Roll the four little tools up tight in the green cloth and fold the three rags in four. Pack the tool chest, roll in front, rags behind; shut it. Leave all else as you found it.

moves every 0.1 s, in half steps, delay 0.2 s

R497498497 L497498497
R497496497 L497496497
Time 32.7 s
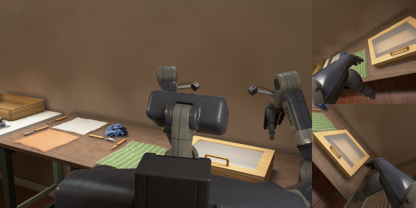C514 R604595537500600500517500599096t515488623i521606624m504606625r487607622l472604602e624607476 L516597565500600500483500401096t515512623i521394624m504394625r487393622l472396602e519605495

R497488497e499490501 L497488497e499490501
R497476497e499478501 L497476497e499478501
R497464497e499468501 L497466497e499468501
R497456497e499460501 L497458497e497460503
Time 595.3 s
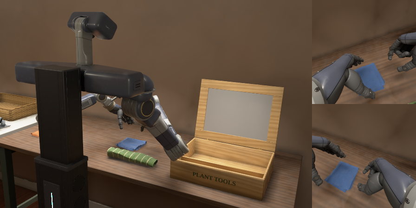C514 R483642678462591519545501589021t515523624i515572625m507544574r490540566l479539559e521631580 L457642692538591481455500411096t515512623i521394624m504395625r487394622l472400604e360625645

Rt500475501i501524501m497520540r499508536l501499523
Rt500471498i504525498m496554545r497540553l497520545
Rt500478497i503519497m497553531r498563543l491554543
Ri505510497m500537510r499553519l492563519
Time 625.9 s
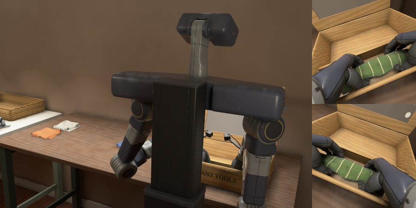C514 R583665582458591501545520587037t515528624i521583626m504576625r488584622l472585609e580650491 L559665595526591467457480412036t515472623i521418625m504424625r487416621l472415609e466644561

Rt506470498 Lt506530498
R499494499t506465499i500504500m501531495r500504500l500504500 L501494496t506534498i500496501m502468495r500497500l501498501
R499490499t506465499 L503492497t506535499
R497488500 L501488499t507535498i500497500r500497500
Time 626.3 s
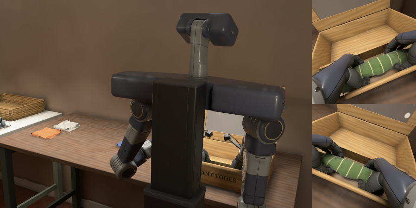C514 R583664582458591502545519587035t517531622i521583626m504578625r487583622l472585609e579650491 L558664595526591467456481412035t517469622i521418625m504422625r487416622l472415609e466644561

R497486500 L501486499t506536499m501470494l500499499
R497482500m501530494 L501484499
R497480500507498496500 L503480497508502497500t505536500l499497499
R497480500t505464499 L503480497l499497499
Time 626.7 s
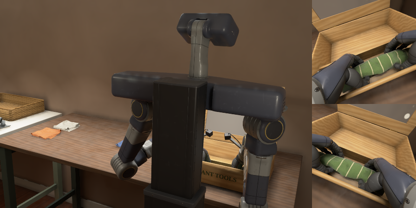C514 R583664582458591501545520587037t517531622i521587626m504579626r487587622l472589609e582650491 L558664595525591466456480412035t518468621i521414625m505421626r487413622l473413610e466644562

R497478500 L503480497t504535499
R497480500508498494500 L504480498
R497480500t504464499 L504480498510502495500
R497482500 L503482500t503535499
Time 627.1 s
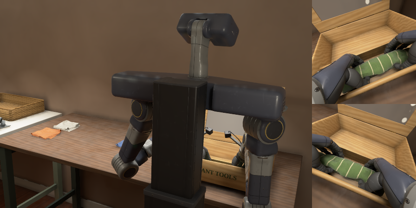C514 R583661582458591500545520587036t518531622i521587626m504578625r487587622l472589609e585650492 L558661595525591466456479412036t518469622i521414625m504422626r487413622l473414610e467644563

R499482501511498494500t503465499 L501484499l499497499
Rm502532495 L503486497
hold
Rm503532495 L503488500513502495500t502535499
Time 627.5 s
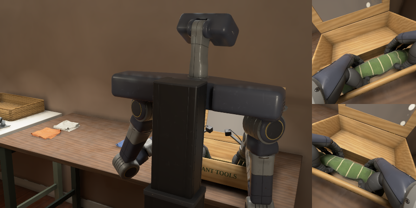C514 R583660582458591500545521587036t518531622i521587626m504577625r487587622l472589609e587650493 L558660595526590465456479413036t518469622i521414625m504423626r487413622l473414610e468644563

Rt502465499m503532494
Lm502468494
Lm503468494
Rt501465499m503532494 Lt501535499
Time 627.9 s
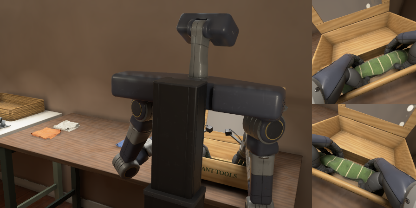C514 R583660583458591501545520587037t518531621i521587626m504578626r487587622l472589609e587650493 L559660595526590466456479412036t518469621i521414625m504423626r487413622l473414610e468644563

hold
hold
R496490502 L501490499
R497492500t500465500 L501492499t500534499
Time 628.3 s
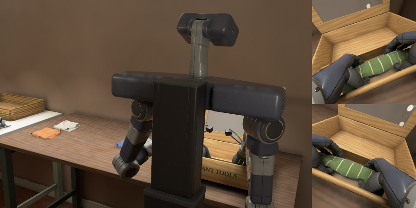C514 R583660583458591501545520587036t518531621i521587626m504577625r487587622l472589609e587650493 L559660595526590466457480412035t518469621i521414625m504423625r487413622l473414610e468644563

R497494500 L503494497m503467495
R497496500 L503496497
R497498500 L503498497510502498500
R496498499505496494500 L503498497
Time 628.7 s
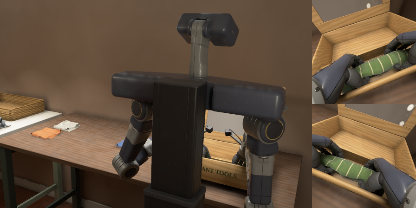C514 R583660583458591501545520587037t517531622i521587626m504577625r487587622l472589609e586650493 L558660595527590466457480412035t517469621i521414625m504423625r487413622l473414610e468645563

R496500499m503533495 L501500496
R496502499 L501502496507504498500
R496502499 L501502496m502469494
R496502499 L503502497
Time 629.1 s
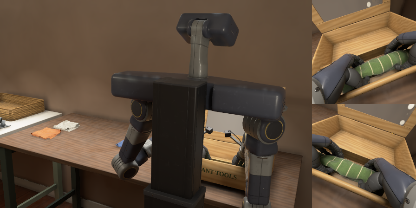C514 R583661582458591502546519587037t517530622i521587626m504577625r487587622l472589609e584650492 L558661595527591468457481412036t517469621i521414625m505422626r487413622l473414610e467645562

R496504499 L503504497
R496504499 L501504496
R496504499m502531494 L501506496501504501500
R496506499500496500500 L501506496m501469495
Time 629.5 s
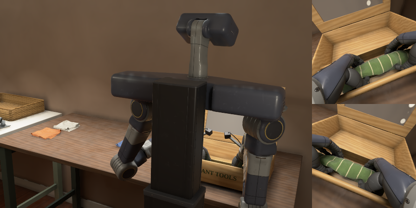C514 R583662582459591503546518587037t517530622i521587626m505578626r487587622l472589609e580650491 L558662595528591469457482411035t517469621i521414625m505423626r487413622l473414610e466644561

R494506497m501531494 L501508496
R494508497 L500508494
R494508497 L500508494m500470494
R494508497 L500508494
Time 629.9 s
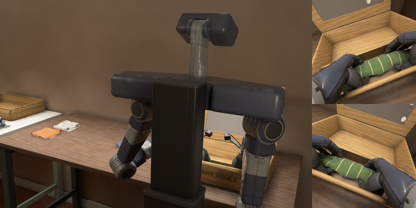C514 R584663582459591505547516587037t517531622i521587626m505578626r487587622l472589609e577650490 L558663595528591470458484411035t517468621i521414625m505422626r487413622l473414610e465644560

R494508497m500530495 L500510494m499470494
R494510497m499530495 L500510494
R494510497 L500510494
R493508496m499529494 L500508494m498470495
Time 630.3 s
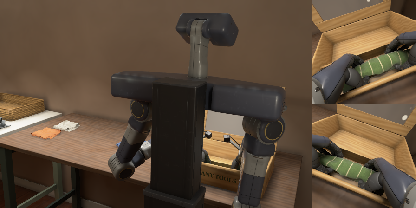C514 R583665582460592506547515587037t517531622i521587626m505579626r487587622l472589609e574649489 L558664595529591471457485411035t517467621i521414625m505422625r487413622l473413610e464644560

R493508496 L500508494l499497499
Rm498529494 Lt501536500m498470495
R494506497
hold
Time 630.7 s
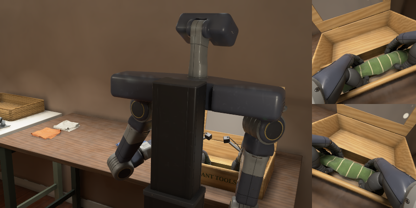C514 R583666582461592507547514587037t517532622i521587626m505580625r487587622l472589609e572649488 L559666595529592472457486411035t517467621i521414625m505420626r487413622l473413610e463644560

Lm498471494
Rm498529495
hold
Rt500471501i500498500m498513499r500498500l500499500 Lt500529501i500503500m498487499r500503500l500499499
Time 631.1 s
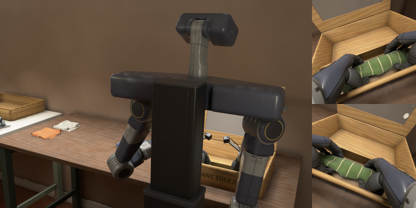C514 R583666582461592506546514587036t517532622i521587626m505580625r487587622l472589609e572649488 L559666595529592472457486411035t517467621i521414625m504420626r487413622l473413610e463644560

Rt499485502i500490500m499499500r500489500l500491500 Lt499516503i500511500m499501500r500511500l500508499
Rt499487502i500489500m500496500r500488500l500489500 L498508496493504504500t499513503i500512500m500504500r500512500l500508499
Rt499483501i500501500m500500499r500492500 Lt499515501i500501500m500500499r500508500l499508499
Rt500495500i500498500m500497500r500493500l500492500 Lt500503499i500502499m500502499r500506500l499506499
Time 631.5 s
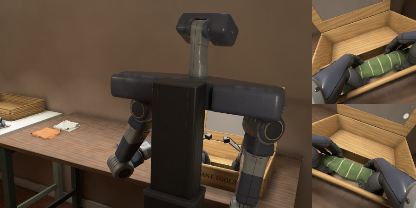C514 R583666582461592506546514588037t516529623i521584626m504577626r487584622l472586610e572649488 L559666595529592472457486411035t516471623i521418625m504423626r487417622l473415610e463644560

Rt500505498i500493499m500494499r500492500l500491500 Lt500494498i499507499m500505499r500508500l500509500
Rt500504499i500491499m500496500 L497500492t500498499i500507500
Rt500502499m500496499r500494500l500495500 Lt499500500m500503500r500506500l500505500
Rt500494501i500499500m500499500r500496500l500497500 Lt499501500m500504500r500504500l500504500
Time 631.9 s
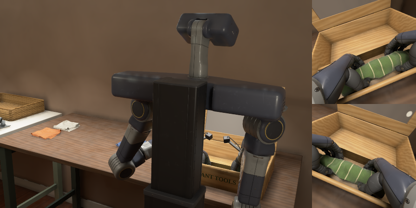C514 R583666583460591504545516588036t515524624i521579626m504571625r487573622l472575610e574649489 L559667595527591469456483412033t516474624i521423625m504429625r487426622l472425609e464644560

Rt500495501m500499501r500497500l500497500 Lt499503500r500504500l500503500
Ri500499500 Lt500503500i500499500l500503500
Lr500503500
Ri500498500m500499500r500499500l500499500
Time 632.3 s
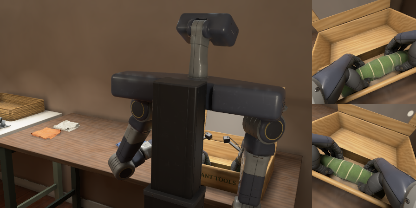C514 R583666582459591503545517588032t515525624i521575625m504567625r487566622l472568609e575649489 L559666595527591469456483412029t515475624i521429625m504432625r487433622l473432609e464644560

Rt500501500m500499500
Rr500499500
Rm500499500r500499500
Ri500499500l501499500
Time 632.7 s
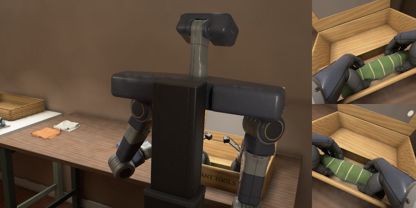C514 R583667582459591503544517588033t515522624i521574625m504566626r487565622l472566609e574649489 L558667594527591469455483412031t515477624i521428625m504433625r487435622l473434609e464644560

Rm500499500r500499500
hold
Rt500501500i500499500
Rm500499500r500499500l500499500
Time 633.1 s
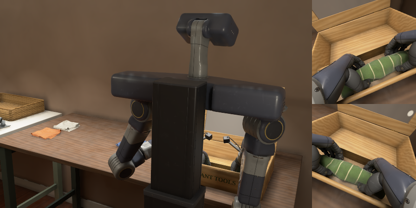C514 R583667582459591503545517588032t515523624i521573625m504565626r487564622l472566609e574649489 L558667594526591468456483412032t515478624i521428625m504433625r487435622l473434609e464644560

Ri500499500r501500500l500501500 Lt500499500r500500499
R499496499m500503500r500504500l499504500 L500496500m500498500r500497500l500496500
R500494500t500499500i500499500m500506500r500508500l500508500 L500494500i500501500m500496500r500493500l500493500
R501492499m500506499r500508500l500508500 L500492500t500500501m500495500l500493500
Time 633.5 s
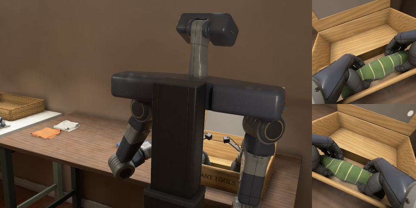C514 R583667582459591503545517588031t515523625i521573625m504565626r488563622l473565609e574649489 L558667594526591469456483412033t515478624i521428625m504433625r487435622l473434609e464644560

R501492499 L501490501
R501490501i500498500m500504500 L503488503m500495500
R503488503i500499500m500505500 L502488504t500499500m501495501
R503488503i500499500 L502488504m501494501
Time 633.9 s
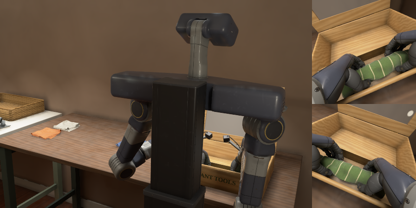C514 R582665582459591503545517588034t515522625i521572625m504568625r488572622l473574610e576650489 L558666594526591468456482412033t515479625i521429625m504432625r487429622l473426609e465644560

R501488501m501505501 L502488504
R501488501503500497500m501505501 L502488504504500498500
R501488501506498497500m501505501 L502488504506500497500
R501488501506498497500 L500488503506500497500t500500499m500495500
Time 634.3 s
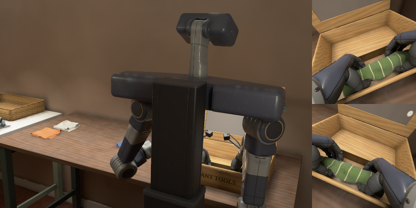C514 R583663582459591503545517588034t515522625i521572626m504571625r488572622l473574610e579650490 L559664595526591469456482412034t515478625i521429625m504429625r487428622l473426609e466644561

R501488501506500497500m500504500 L500488503506500497500
R501490501506500497500 L503488503508500497500
R501492499506500497500m499498500 L501490501
R500492497506500497500m500497500 L500492500504502498500t500497500i500501500m500501500r500504500l500504500
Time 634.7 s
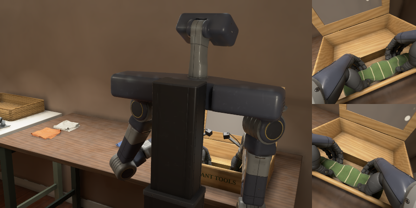C514 R583661583461592506545513589036t515522625i521571625m505575626r488572622l473574610e579650490 L559662595528592472456486411035t515478624i521429625m504426625r487428622l473426609e466644561

R499494499504500498500m500497500 L499494499504502498500t500492499i500503499m500503499
R499496499 L500494497503500497500t501488498i499506499m500505499
Lt500501500i499500500m499500500r500500499
Lt500499500i500501500m500501500r500501500l500502500
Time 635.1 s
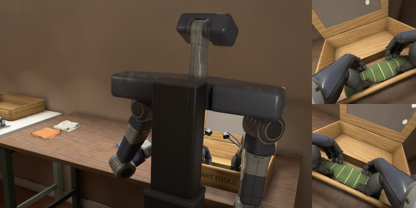C514 R583660584463592509545509589035t515522625i521571625m504572626r488572622l473574610e576650489 L559660596529592475455490411032t515475624i521430625m504426625r487431622l473429609e465644561

Lt500499500i500502500m500501500r500502500
Lt499506501i501497501m500501501r500496500l500496500
Li500496501
Rt500497500i500503500m500503500r500503500l500503500 Lt499508501i500494500m500498500r500494500l500494500
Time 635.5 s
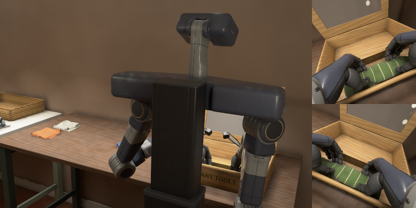C514 R583660584463592509545509589035t515522625i521571625m504572626r488572622l473574610e576650489 L559660596530592475455491411024t516470623i521433625m504429625r487433622l473431609e465644561

Rt500492500i500508500m500507500r500508500l500508500 Lt500511501i500490500m500491500r500490500l500489500
Li500491500
Ll500494500
Rt500495500 Lt500504500
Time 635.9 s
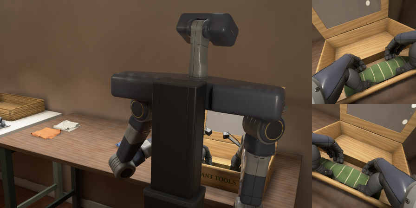C514 R583660583463592509545509589040t515520625i521575626m504575626r488575622l472578610e576650489 L559660596530592475455491411039t515480624i521426625m504426625r487426622l473423609e465644561

Rt500495500 Lt500504499
Rt500494500m500501500 Lm500497500
Lt500505499
Rt499493500 Lt500507500m500496500
Rm499502500 Lm500495500
Rt499492500 Lt500509500
Lm500494500
Rt500491499 Lt500509500m500493501
Rm500503499 Lt500510500
Rt500490499 Lt500511500m500492501
Rm500504500 Lm500492500
Rt500489500m500505501 Lt500511499m499491500
Rt499488500m500506501 Lt500512499
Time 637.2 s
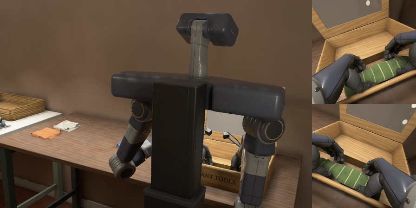C514 R584660584463592509545509589046t515517624i521579626m504577625r488580622l472582610e576650489 L560660596530592476455491411047t515483624i521420625m504423625r487420622l473417609e465644561

Rt499487500m500506501 Lm499490500
Rm500507501 Lt500514500m500489501
Rt499487500 Lt500515500
Lt500516500m500488501
Rt499486499m499507500 Lm500488500
Rm499508500 Lt501516499
Lm499487500
Rt499484499 Lt501516498
Rm500509501 Lt500518498m499486500
Rt500483499m500510501 Lm499485500
Rt500485500m500508501 Lt500511500i500501500m500493500
Rt500497500i500497500m500503500 Lt500502500i500504500m500497500
